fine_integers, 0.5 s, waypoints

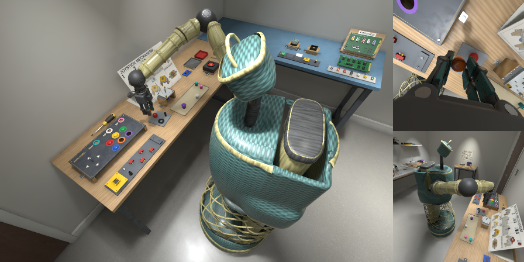R 652 -136 128, -1 0 -100, 13 -99 0, 30. Base. Camera 28 513 980, 27 -55 -79, -93 -37 -5
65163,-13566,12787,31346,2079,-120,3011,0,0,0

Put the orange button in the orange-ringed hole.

72733,5161,11812,31065,4907,28,2,3,2,2
